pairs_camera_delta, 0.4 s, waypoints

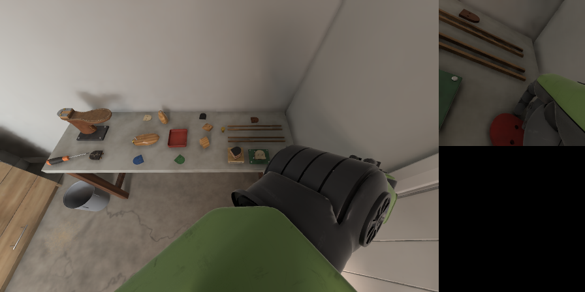R 370 72 916, -6 50 86, 29 -82 50, 39, tips 15 10 115, 15 84 116, 6 43 74, -10 40 66. Base. Camera 828, 0 -52 -86

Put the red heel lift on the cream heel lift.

position x=+0 y=+4 z=+8 rotation rx=+0.0 ry=+0.0 rz=+0.0 grip=-11 thumb thumb_x=+1 thumb_y=+8 thumb_z=-9 index index_x=+1 index_y=-8 index_z=-9 middle middle_x=+0 middle_y=+0 middle_z=-1 ring ring_x=+0 ring_y=+0 ring_z=+0 | base forward=+0 left=+0 turn_left=+0.0
